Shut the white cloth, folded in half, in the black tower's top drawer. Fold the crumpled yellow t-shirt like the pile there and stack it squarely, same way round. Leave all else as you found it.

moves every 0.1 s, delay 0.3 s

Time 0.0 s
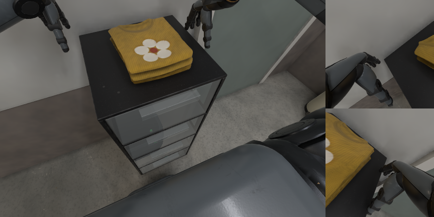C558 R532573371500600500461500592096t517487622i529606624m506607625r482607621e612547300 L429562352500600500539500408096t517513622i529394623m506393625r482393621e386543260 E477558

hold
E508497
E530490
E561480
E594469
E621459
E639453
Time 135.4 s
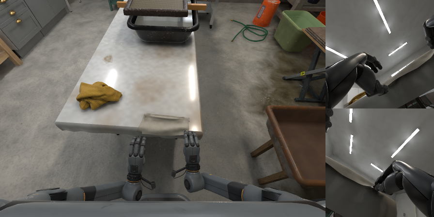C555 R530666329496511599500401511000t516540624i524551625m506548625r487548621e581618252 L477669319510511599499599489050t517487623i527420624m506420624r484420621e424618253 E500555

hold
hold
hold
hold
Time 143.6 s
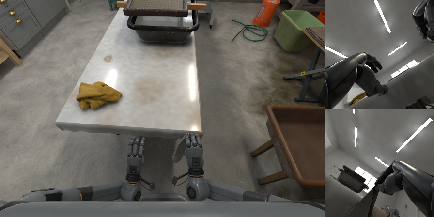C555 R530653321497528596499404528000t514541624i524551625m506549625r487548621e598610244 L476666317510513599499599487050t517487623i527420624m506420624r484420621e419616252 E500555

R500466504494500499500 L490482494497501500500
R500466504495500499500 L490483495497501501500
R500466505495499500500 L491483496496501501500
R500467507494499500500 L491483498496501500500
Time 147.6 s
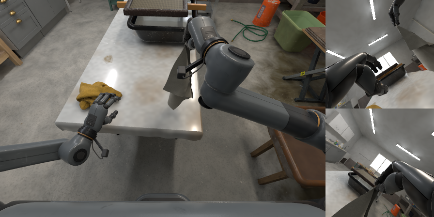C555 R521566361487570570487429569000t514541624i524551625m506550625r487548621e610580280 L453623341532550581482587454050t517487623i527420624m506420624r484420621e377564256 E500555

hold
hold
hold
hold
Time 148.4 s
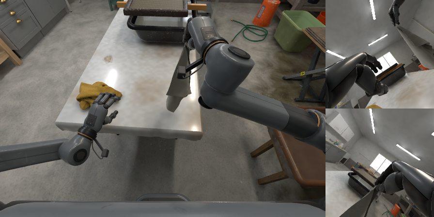C555 R521566361487570570487429569000t514541624i524551625m506550625r487548621e610580280 L453623341532550581482587454050t517487623i527420624m506420624r484420621e377564256 E500555

hold
hold
hold
hold
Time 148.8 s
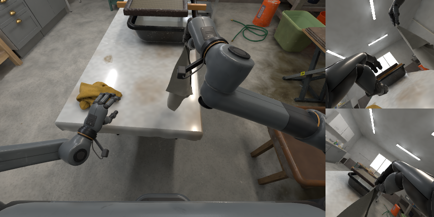C555 R521566361487570570487429569000t514541624i524551625m506550625r487548621e610580280 L453623341532550581482587454050t517487623i527420624m506420624r484420621e377564256 E500555

hold
hold
hold
hold
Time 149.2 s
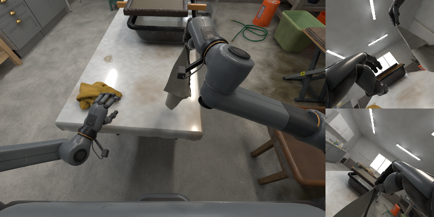C555 R521566361487570570487429569000t514541624i524551625m506550625r487548621e610580280 L453623341532550581482587454050t517487623i527420624m506420624r484420621e377564256 E500555

hold
hold
hold
hold
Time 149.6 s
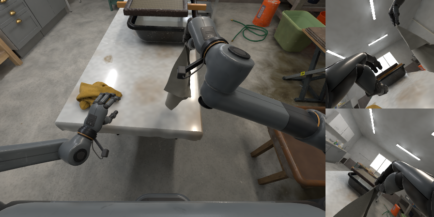C555 R521566361487570570487429569000t514541624i524551625m506550625r487548621e610580280 L453623341532550581482587454050t517487623i527420624m506420624r484420621e377564256 E500555

hold
hold
hold
hold
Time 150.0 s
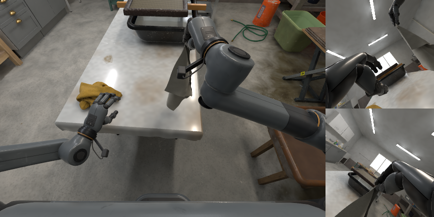C555 R521566361487570570487429569000t514541624i524551625m506550625r487548621e610580280 L453623341532550581482587454050t517487623i527420624m506420624r484420621e377564256 E500555

hold
hold
hold
hold
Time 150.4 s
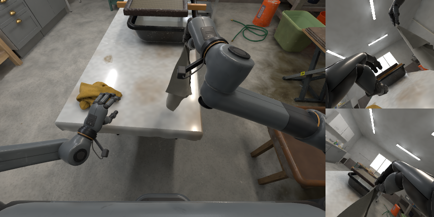C555 R521566361487570570487429569000t514541624i524551625m506550625r487548621e610580280 L453623341532550581482587454050t517487623i527420624m506420624r484420621e377564256 E500555

hold
hold
hold
hold
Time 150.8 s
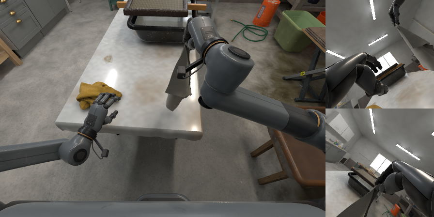C555 R521566361487570570487429569000t514541624i524551625m506550625r487548621e610580280 L453623341532550581482587454050t517487623i527420624m506420624r484420621e377564256 E500555

hold
hold
hold
hold
hold
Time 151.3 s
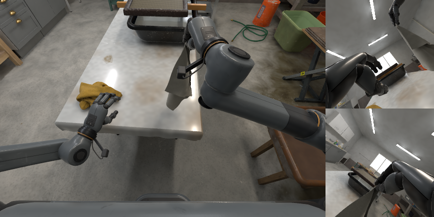C555 R521566361487570570487429569000t514541624i524551625m506550625r487548621e610580280 L453623341532550581482587454050t517487623i527420624m506420624r484420621e377564256 E500555

hold
hold
hold
hold
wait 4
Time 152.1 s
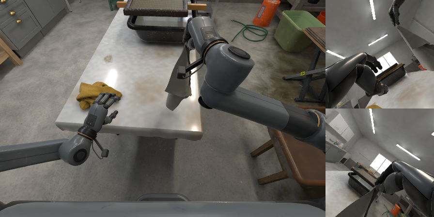C555 R521566361487570570487429569000t514541624i524551625m506550625r487548621e610580280 L453623341532550581482587454050t517487623i527420624m506420624r484420621e377564256 E500555

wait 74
L502498501498500500500t500497500i500501500m500501500r500502500
L505496503495500499500t500494500i500505500m500505500r500505500
L507493505492499499500
L509491506490499498500t500496500i500505500m500505500r500504500
L511489507488499497500i500501500m500501500
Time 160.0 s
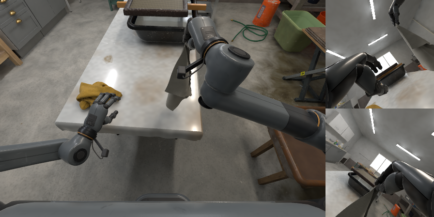C555 R521566361487571570487429569000t514541624i524551625m506550625r487548621e610580280 L453623341532551579482586452049t517486623i527420624m506421624r485421621e377563257 E500555

L512488508487499497500t501488498i500506499m500503499
L512488508487499497500t500498500i500501500m500501500r500501500
L513489507486498497500t501489498i499507499m500504499
L513490507486498497500t499506501i500498501m500499501e501492508
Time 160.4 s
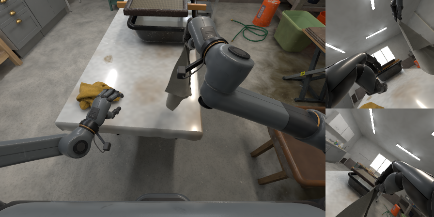C555 R521566361487570570487429569000t514541624i524551625m506550625r487548621e610580280 L457619344533563571486577438039t517481623i526425624m506426624r485425621e376559257 E500555

L513490507487499497500
L512491507487499498500t499507501
L512491507486498498500
L513492506486498497500
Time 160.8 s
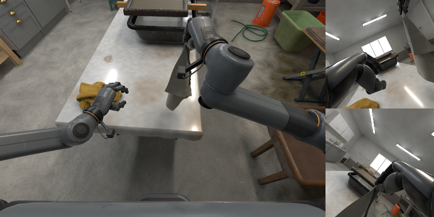C555 R521565361487571570487429569000t514541624i524551625m506550625r487548621e610580280 L463615347535574557491563423030t517475623i526429624m506428624r485426621e377556260 E500555

L513494505486499497500
L513495505486499497500
L513495505487498497500
L513497504490499493500
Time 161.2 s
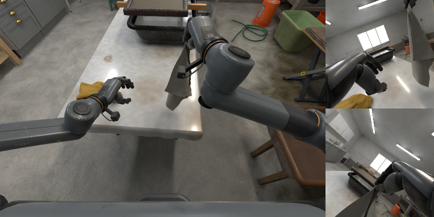C555 R521565361487570570487429569000t514541624i524551625m506550625r487548621e610580280 L469612349537583541495546411037t517480623i526426625m506426625r485426621e378553265 E500555

L512498504492501490500
L511498504493502488500
L511498503494502487500
L511499503495501487500
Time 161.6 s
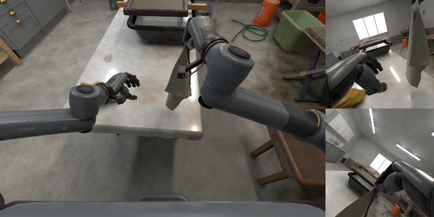C555 R521565361487570570488429569000t514541624i524551625m506550625r487548621e610580280 L475610351545586526499530404037t517480623i526426625m506426625r485426621e380552270 E500555

L512499503495501487500
L513499503494502487500
L512500503494502487500e504512504
L512500503495502487500
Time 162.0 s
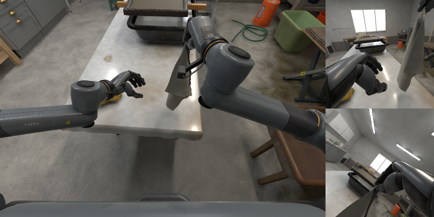C555 R521565361487571570487429569000t514541624i524551625m506550625r487548621e610580280 L480609352561577517501521402037t517480623i526426625m506426625r485426621e381557271 E500555

L512500502495502487500
L513500502494502487500
L513501502494501487500
L512501501495501488500
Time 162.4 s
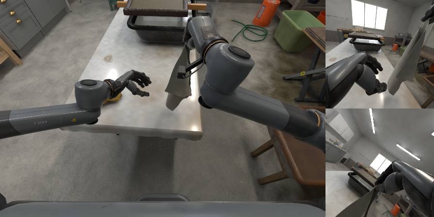C555 R521565361487571570487429569000t514541624i524551625m506550625r487548621e610580280 L486609353575565509501512401037t517480623i526426625m506426625r485426621e382563271 E500555

L511501500496501490500
L508500501497501492500
L506500500498501494500
L503500500499500497500
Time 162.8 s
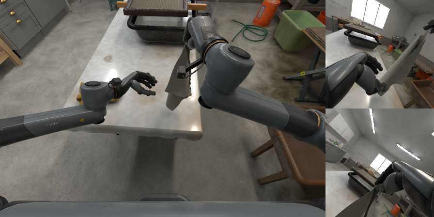C555 R521565361487571570487429569000t514541624i524551625m506550625r487548621e610580280 L492609354586551502500504400037t517480623i526426625m506426625r485426621e385572271 E500555

hold
hold
hold
hold
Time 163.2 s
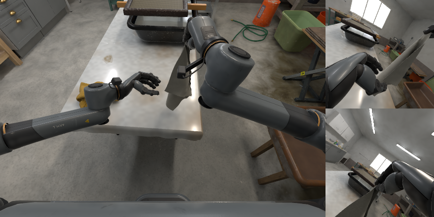C555 R521565361487571570487429569000t514541624i524551625m506550625r487548621e610580280 L494609354590544500499501400037t517480623i526426625m506426625r485426621e386576271 E500555

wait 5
L503501500
L506502500
L508503500
L510504500
L512505501
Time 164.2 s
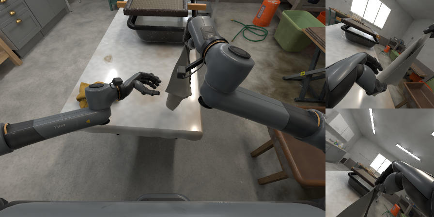C555 R521565361487570570487429569000t514541624i524551625m506550625r487548621e610580280 L496609354590544500499501400037t517480623i526426625m506426625r485426621e387576272 E500555

L513505501
L514505500
L514505500
L513505501
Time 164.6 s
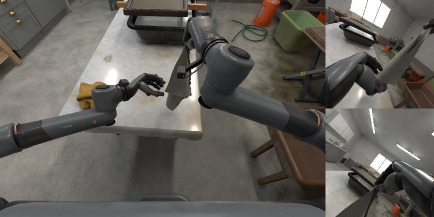C555 R521565361487571570487429569000t514541624i524551625m506550625r487548621e610580280 L501611354590544500499501400037t517480623i526426625m506426625r485426621e389580274 E500555

L511504500
L508503500
L506502500
hold
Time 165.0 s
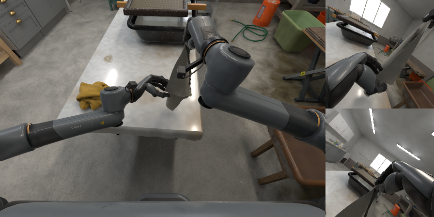C555 R521565361487571570487429569000t514541624i524551625m506550625r487548621e610580280 L506613354590544500499501400037t517480623i526426625m506426625r485426621e393583276 E500555

L501500500
hold
hold
Lt500495500i500505500m500505500r500505500
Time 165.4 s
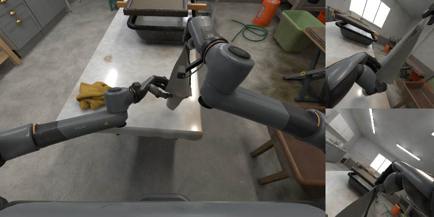C555 R521565361487570570487429569000t514541624i524551625m506550625r487548621e610580280 L508614354590544500499501400037t517480623i526426625m506426625r485426621e394584277 E500555

hold
Lt500495500i500505500m500505500r500505500
Lt500496500i500505500m500505500r500505500
Lt500497500i500505500m500505500r500505500
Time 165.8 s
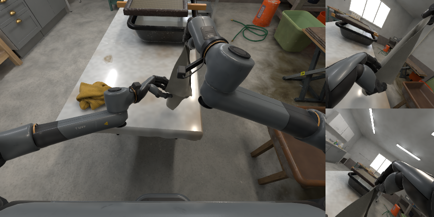C555 R521565361487571570487429569000t514541624i524551625m506550625r487548621e610580280 L508614354590544500499501400031t517477623i526430625m506430625r485430621e394584277 E500555

Lt500497500i500505500m500505500r500505500
Lt500497500i499505500m500506500r500505500
Lt500496500i500505500m500506500r500505500
Lt500496500i499505500m500506500r500505500
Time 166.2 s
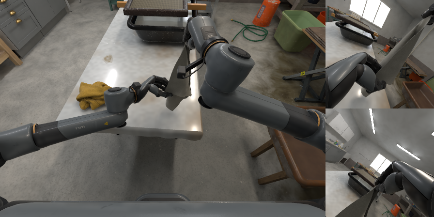C555 R521565361487571570487429569000t514541624i524551625m506550625r487548621e610580280 L508614354590544500499501400021t517473623i525435625m506435625r486435621e394584277 E500555

Lt500496500i499506500m500506500r500505500
Lt500496500i499506500m500506500r500505500
Lt500496500i499506500m500506500r500505500
Lt500496500i499506499r500505500
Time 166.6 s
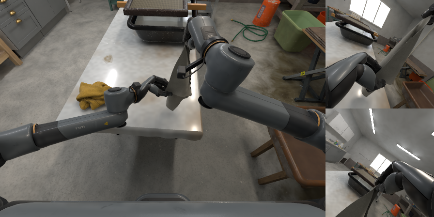C555 R521565361487571570487429569000t514541624i524551625m506550625r487548621e610580280 L508614354590544500499501400010t517469623i525441625m506442625r486441621e394584277 E500555

Lt500496500r500505500
Lt500496500r500503500
Lt500495500i500504499m500505499r500505500
Lt500495500i500504500r500504500
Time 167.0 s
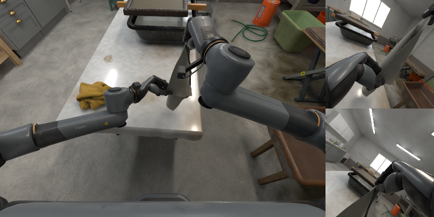C555 R521565361487570570487429569000t514541624i524551625m506550625r487548621e610580280 L508614354590544500499501400000t517464623i524448624m506448625r487447621e394584277 E500555

Lt500494500m500504500
Lt500497499i500502499m500501499
Lt502485495i499508497m500505498
Lt503473489i499515494m500509496
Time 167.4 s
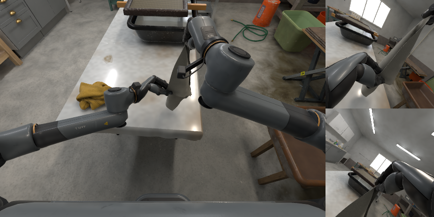C555 R521565361487571570487429569000t514541624i524551625m506550625r487548621e610580280 L508614354590544500499501400000t516463625i524449625m506451625r487452621e394584277 E500555

Lt505465483i498521491m500512494
hold
Lt506466483
hold
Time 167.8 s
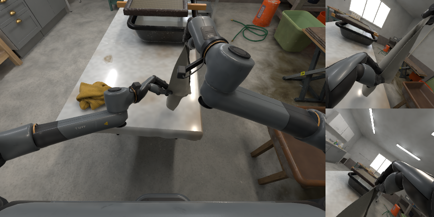C555 R521565361487570570487429569000t514541624i524551625m506550625r487548621e610580280 L508614354590544500499501400000t516461624i524450625m506451626r487452621e394584277 E500555

Lt506466483
hold
hold
R501500499499500500500 L498498500500500501500
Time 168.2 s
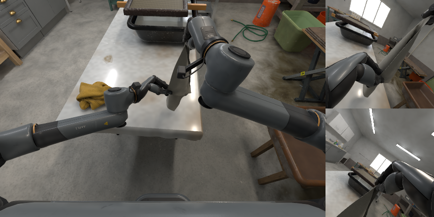C555 R521565361487570570487429569000t514541624i524551625m506550625r487548621e610580280 L508614354590544500499501400000t515460624i524451625m506452625r487452621e394584277 E500555

R501500499497500499500 L494496501500500504500
R503499499496501499500 L490493502500500507500e490469511
R504499499494501499500 L485490504501500509500
R505500498493501499500 L482487505501500510500
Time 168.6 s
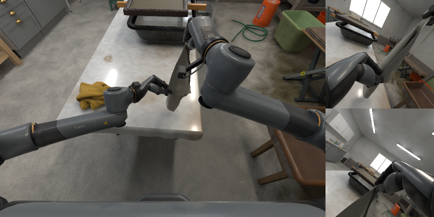C555 R521565361488572568487431571000t514541624i524551625m506550625r487548621e610580280 L507613355589546500499501400000t514460624i524451625m506451625r487452621e393582278 E500555

R505500498492502499500 L481486504501500512500
R505501498491502499500 L481484504501500514500
R505501498491502499500 L482484504501500514500
R506501499490502498500 L483484503501500514500
